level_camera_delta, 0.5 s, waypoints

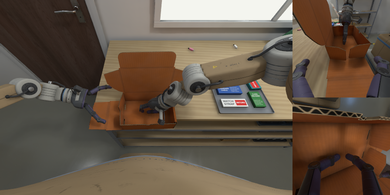R 2 562 264, -46 88 13, -89 -46 -1, 13, tips 0 -10 142, 0 19 147. L -173 508 282, 93 37 0, 0 0 -100, 126, tips 0 90 136, 0 -89 137. Base. Head 0 58. Camera 1401, 0 85 52, 100 0 0

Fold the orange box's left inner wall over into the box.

R498506498500499500523t500476508i500500500 L500500500500499499500t500500500i500500500 B500501500
